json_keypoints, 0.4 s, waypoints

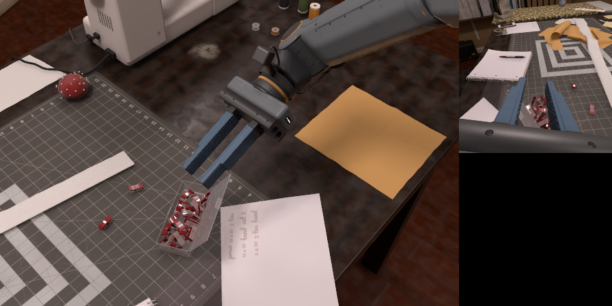R 397 548 1054, -61 68 -42, 79 59 -18, 35. Camera -87 519 1682, 64 -2 -77, -3 -100 0
{"arm": {"points": [469.8, 467.1, 1103.9, 375.5, 532.2, 1059.0, 418.3, 564.5, 1049.1]}}

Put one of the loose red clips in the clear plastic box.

{"arm": {"points": [481.5, 637.6, 1063.6, 398.2, 675.3, 981.3, 435.4, 715.1, 979.9]}}
